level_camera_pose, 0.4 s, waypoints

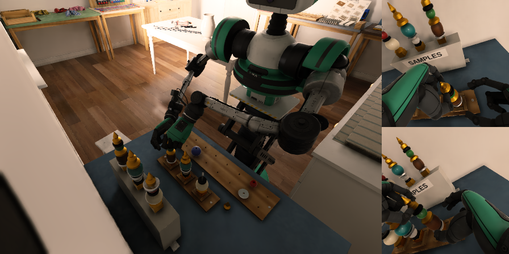R -102 620 595, 34 34 -88, -93 1 -36, 57, tips 15 11 125, 24 83 125, 6 82 125, -10 40 66, -21 39 60. L -78 569 545, -24 96 13, 56 2 83, 10, tips 17 -30 106, 18 -64 107, 6 -45 63, -10 -43 56, -22 -42 51. Base. Camera 702, 0 66 76, 100 -1 0
R474655399534534412407501464057t500500500i500500500m500500500r500500500l500500500 L480642386476596513556502583010t500500500i500500500m500500500r500500500l500500500 B500500500

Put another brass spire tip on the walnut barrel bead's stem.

L481643386482596520579502561000t501488494i502512494
